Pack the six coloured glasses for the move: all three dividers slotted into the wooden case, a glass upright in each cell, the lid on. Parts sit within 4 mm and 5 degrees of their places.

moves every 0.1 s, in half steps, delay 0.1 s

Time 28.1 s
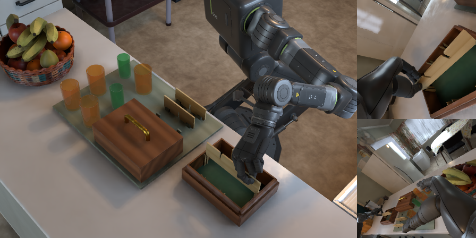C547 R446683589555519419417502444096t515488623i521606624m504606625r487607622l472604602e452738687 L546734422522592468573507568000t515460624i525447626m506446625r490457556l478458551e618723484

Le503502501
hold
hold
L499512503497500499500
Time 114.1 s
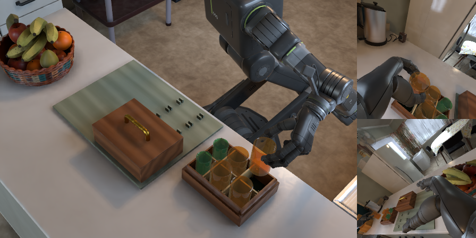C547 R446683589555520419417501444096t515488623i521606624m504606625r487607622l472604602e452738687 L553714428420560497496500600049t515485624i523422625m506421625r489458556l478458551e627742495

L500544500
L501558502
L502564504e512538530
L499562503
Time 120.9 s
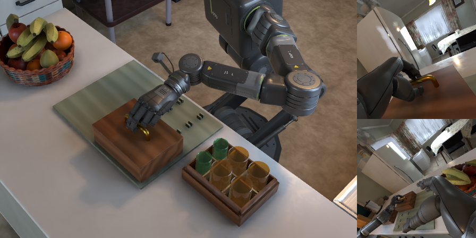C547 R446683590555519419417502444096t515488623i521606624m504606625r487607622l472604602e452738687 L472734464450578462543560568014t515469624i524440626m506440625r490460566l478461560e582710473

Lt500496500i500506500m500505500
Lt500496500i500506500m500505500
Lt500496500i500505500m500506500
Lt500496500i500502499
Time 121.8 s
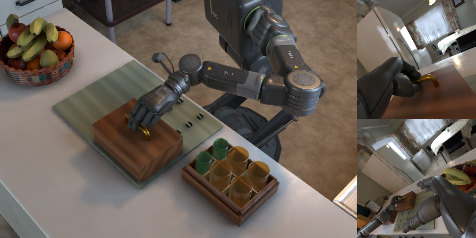C547 R446683590555519419417502444096t515488623i521606624m504606625r487607622l472604602e452738688 L472734463450578462543560568000t515461625i524447626m506449626r490460566l478461560e582710473

L502494504r500500497l501499497
Lt502486494i498508497m500506497r500500497
Ll501500498
Lt502486495r500500497l500500498
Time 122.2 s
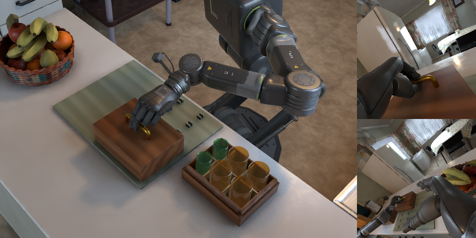C547 R446683590555519419417502444096t515488623i521606624m504606625r487607622l472604602e452738688 L472734464450578462542560568000t515460624i523449625m506452624r490460563l479460557e582710473

Ll500500498
hold
L501486502r500499497l500499498
L501468502
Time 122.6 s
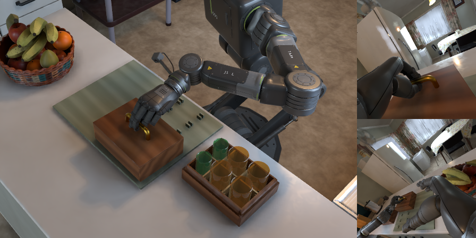C547 R446683590555519419417502444096t515488623i521606624m504606625r487607622l472604602e452738688 L472734464450578462542560568000t515460624i523450625m506452624r490460560l479460554e582710473

L503440501e500480504
L505414502i499506498r500499498l500499498e503470505
L520398495
L543400483
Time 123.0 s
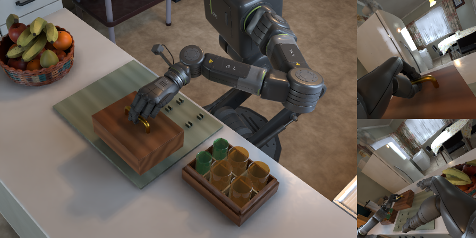C547 R446683590555519419417502444096t515488623i521606624m504606625r487607622l472604602e452738688 L472724463450578462542560568000t515460624i524450625m506452624r490459557l478459552e582706474

L569422468t501486495i498507497r500498499
L588448457
L600470450
L604484449
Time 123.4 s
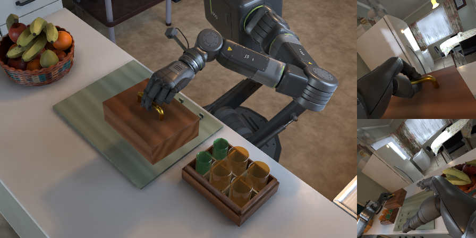C547 R446683590555519419417502444096t515488623i521606624m504606625r487607622l472604602e452738688 L484708458450578462542560568000t515460624i524450625m507452624r490457556l478458551e593708475

L605490450
L605490450
L605488450
L605490450e554562533
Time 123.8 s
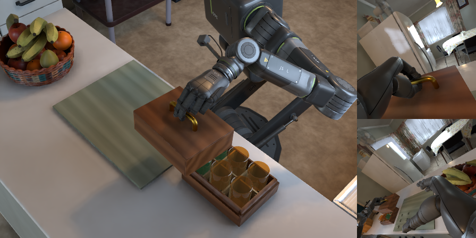C547 R446683589555519419417502444096t515488623i521606624m504606625r487607622l472604602e452738687 L505706447450578462542560568000t515460624i524451625m507452624r490457556l478458551e610720480

L605492450e545562532
L603494451
L586502458
L564512471
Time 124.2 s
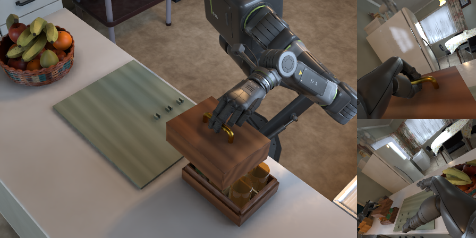C547 R446683589555519419417502444096t515488623i521606624m504606625r487607622l472604602e452738687 L526705437450578462542560568000t515460624i524451625m507452624r490457556l478458551e620732487

L531516487
L512508496
L501500502
hold
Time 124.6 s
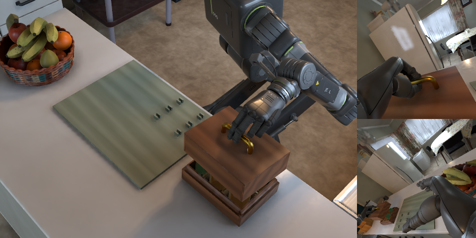C547 R446683589555519419417501444096t515488623i521606624m504606625r487607622l472604602e452738687 L535708432450578462542560568000t515460624i524451625m507452624r490457556l478458551e624737490

hold
hold
Lt502485494i498505498
L500496504
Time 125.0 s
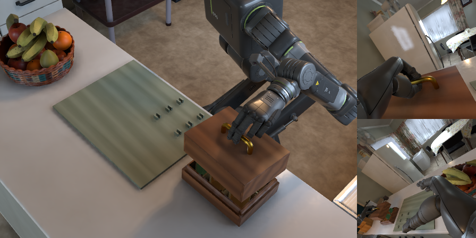C547 R446683589555519419417502444096t515488623i521606624m504606625r487607622l472604602e452738687 L535708432450578462542560568000t515460624i524451625m507452624r490457556l478458551e624737490

L498496505
hold
hold
hold
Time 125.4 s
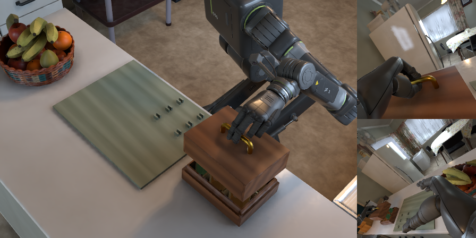C547 R446683589555519419417502444096t515488623i521606624m504606625r487607622l472604602e452738687 L534708432450578462542560568000t515460623i524450625m507452624r490457556l478458551e624737490

L501500502503494501500
L503504501504490503500
L501508502504490503500
L501510502504494503500
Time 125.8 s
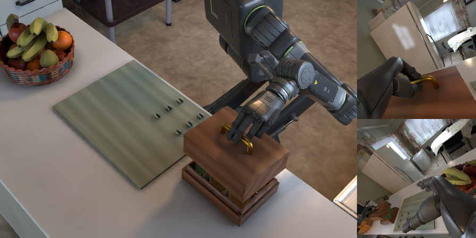C547 R446683589555519419417502444096t515488623i521606624m504606625r487607622l472604602e452738687 L535709432451578462540559570000t515460623i524450625m507452624r490457556l478458551e624737490

L500514504
L502516504
L502524504e504516509
L501532502e509522513
